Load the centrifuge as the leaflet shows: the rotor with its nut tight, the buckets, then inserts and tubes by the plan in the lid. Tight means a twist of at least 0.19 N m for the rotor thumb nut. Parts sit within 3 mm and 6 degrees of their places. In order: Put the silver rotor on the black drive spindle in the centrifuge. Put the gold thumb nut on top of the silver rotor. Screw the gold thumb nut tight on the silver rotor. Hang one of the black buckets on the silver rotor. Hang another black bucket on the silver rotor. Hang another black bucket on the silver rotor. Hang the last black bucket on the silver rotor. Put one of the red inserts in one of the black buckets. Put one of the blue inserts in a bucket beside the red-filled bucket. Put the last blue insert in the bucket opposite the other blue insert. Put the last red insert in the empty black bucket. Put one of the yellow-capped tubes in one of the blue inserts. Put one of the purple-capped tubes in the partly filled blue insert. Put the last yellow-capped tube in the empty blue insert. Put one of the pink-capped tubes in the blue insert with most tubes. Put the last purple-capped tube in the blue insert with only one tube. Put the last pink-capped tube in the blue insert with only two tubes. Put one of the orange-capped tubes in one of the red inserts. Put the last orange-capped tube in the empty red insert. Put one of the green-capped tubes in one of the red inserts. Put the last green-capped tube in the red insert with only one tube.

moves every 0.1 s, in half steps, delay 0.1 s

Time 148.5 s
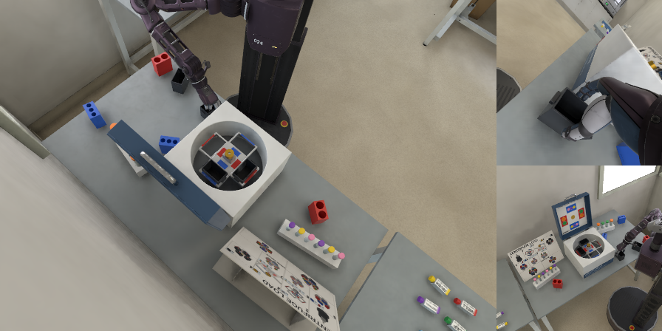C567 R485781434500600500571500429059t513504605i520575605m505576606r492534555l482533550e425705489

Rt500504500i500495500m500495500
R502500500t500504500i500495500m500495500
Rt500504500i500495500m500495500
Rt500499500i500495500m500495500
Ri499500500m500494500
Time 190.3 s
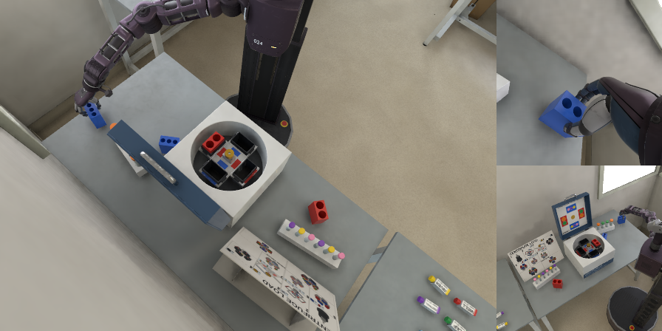C567 R365778419500600500417500445041t513510605i520564606m506563605r492534556l482533550e427713480

Rt500501500i500499500m500499500
Rt500509499i500495499m500494499r500500499l500500499
Rt501518497i499491498m500490498r500500497l500500498
R502496500t501524495i499488497m500489497l501500498
R502494500t501523495l501500498
R502488500t501524494i499487497m500488496r500500498l501501498
R504478500r500500498
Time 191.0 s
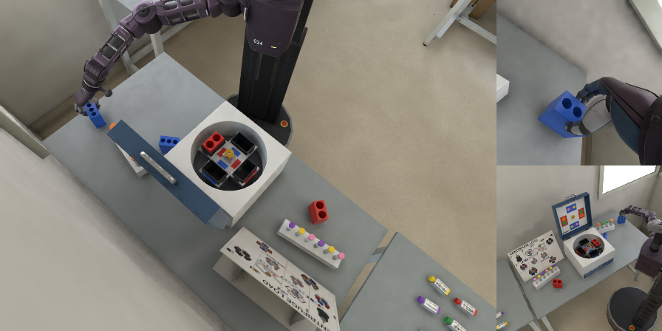C567 R365777419500600500417500445037t513512605i520562605m506562605r492534552l483533547e427713480

R504468502r500500498l500500498
R504462502
R504462500t502524495r500500498l500500498e496478508
R504470500
R502478500
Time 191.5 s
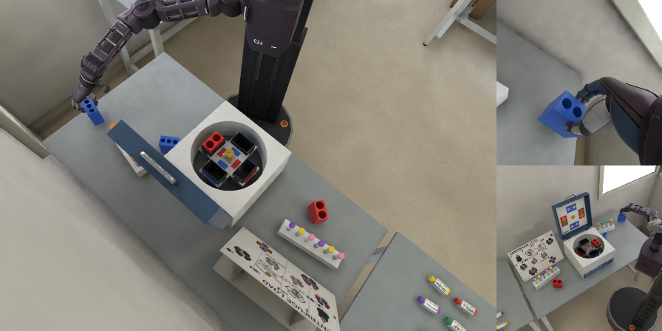C567 R365770419500600500416500445037t513512604i520562605m506562605r492534550l482533545e426708482

Rr500501498l500501499
hold
hold
R504488500
R506478500
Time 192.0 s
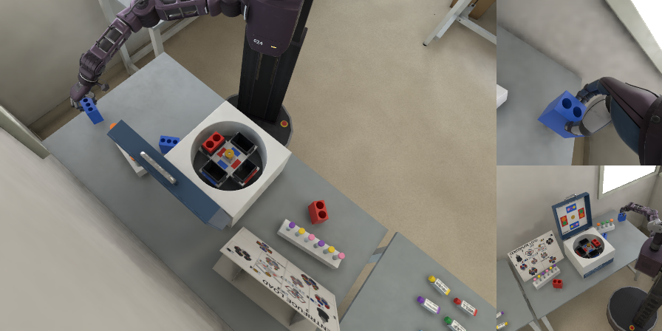C567 R365768419500600500417500445037t513512604i520562605m506562605r492535548l482534544e426708482

R512460497
R520444491
R539426482500498500500
R555418471500496500500t503524494r500501499l500501499
R572420463500494500500
